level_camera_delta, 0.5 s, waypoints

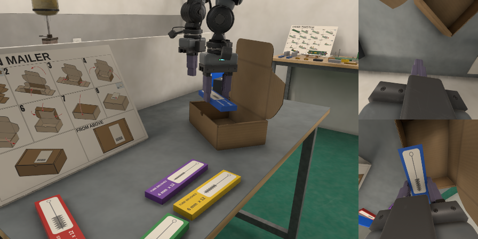R 107 217 793, -1 100 -1, 96 1 27, 45. L 48 197 1059, 0 100 0, -70 0 -72, 0. Base. Camera 1099, 0 34 94, 100 -1 0

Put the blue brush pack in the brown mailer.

R533528558501500499497 L500500500 B500500500
